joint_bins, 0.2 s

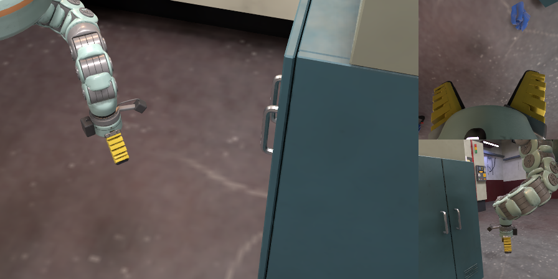R joints 60 -6 -32 34 -57 -32 -99, 343 -156 549, 3 -2 -100, -3 -100 2, 87. Torso joints 416. Camera 0 -1191 1762, 34 57 -75, 86 -51 1

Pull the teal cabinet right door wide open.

119 130 130 130 145 127 149 137 128
